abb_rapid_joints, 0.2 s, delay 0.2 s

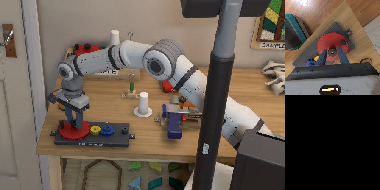R joints -81 56 64 0 61 -85, 164 681 59, 0 -1 -100, 24 97 -1, 36. Torso joints 488. Camera -975 -23 1111, 76 30 -57, 39 -92 4
MoveAbsJ [-81.3,55.6,64.2,0.2,61.0,-84.8], vmax, fine, tool0;
g_MoveTo 36.3;
Set_torso [487.9];

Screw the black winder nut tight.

MoveAbsJ [-81.4,55.3,64.6,-0.1,60.7,-136.6], vmax, fine, tool0;
